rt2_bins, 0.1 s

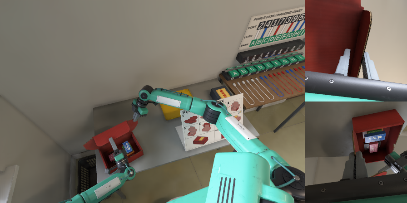R 675 143 998, -12 48 -87, -98 -21 1, 2. L 582 306 1000, 89 19 42, -41 -10 91, 24. Base. Camera 89 167 1872, 61 -15 -78, -31 -95 -5

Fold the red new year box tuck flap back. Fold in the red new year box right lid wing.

0 128 128 128 128 128 128 255 119 131 125 126 134 126 199 128 128 128
